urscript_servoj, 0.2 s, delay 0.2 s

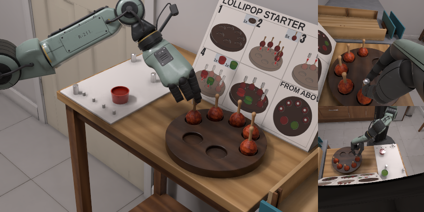R joints 51 28 87 -33 -84 85, 435 -599 947, 34 -31 -89, -67 -74 0, 2, tips 20 42 149, 21 72 151, 8 53 80, -13 50 71. Torso joints 660. Camera -548 -942 1602, 76 34 -56, 42 -91 2
servoj([0.8864, 0.4893, 1.5148, -0.5765, -1.4623, 1.4841])
rq_move(251)
set_thumb([0.020, 0.042, 0.149])
set_index([0.021, 0.072, 0.151])
set_middle([0.008, 0.053, 0.080])
set_ring([-0.013, 0.050, 0.071])
set_torso([0.660])

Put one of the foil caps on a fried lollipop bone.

servoj([0.8867, 0.4873, 1.5094, -0.5770, -1.4554, 1.4880])
rq_move(255)
set_thumb([0.020, 0.048, 0.147])
set_index([0.022, 0.067, 0.149])
